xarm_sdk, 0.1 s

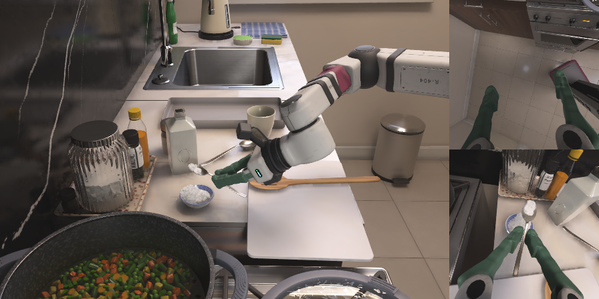R 392 -611 70, 42 -73 -54, -87 -50 0, 5. L 291 286 330, 41 0 -91, -29 -95 -13, 100. Camera 857 -92 542, -58 -64 -50, -73 68 -1
right.set_servo_cartesian([392.3, -610.8, 70.1, 179.7, -57.2, -60.0])
right.set_gripper_position(42)
left.set_servo_cartesian([290.7, 286.2, 329.7, -171.7, -23.0, -20.0])
left.set_gripper_position(850)

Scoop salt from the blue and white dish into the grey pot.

right.set_servo_cartesian([392.3, -610.7, 70.1, 179.7, -57.2, -60.0])
right.set_gripper_position(0)
left.set_servo_cartesian([290.7, 286.4, 329.8, -171.7, -23.0, -20.0])
